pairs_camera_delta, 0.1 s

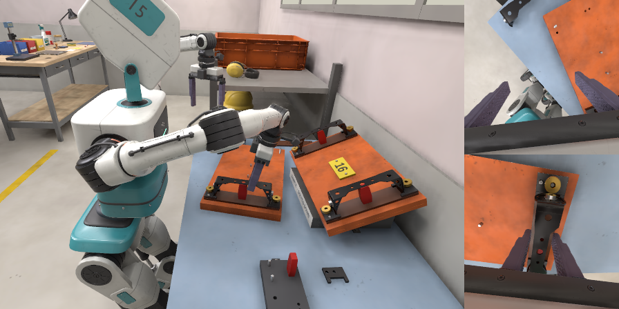R 70 100 969, -25 83 49, -18 46 -87, 41. L -108 -207 1197, -4 88 47, 88 25 -40, 128. Base. Camera 1497, 4 -88 -47

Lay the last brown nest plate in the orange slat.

R: position x=+0 y=-8 z=-5 rotation rx=+0.0 ry=+0.2 rz=+0.1 | L: position x=+0 y=+0 z=+0 | base forward=+0 left=+0 turn_left=+0.0
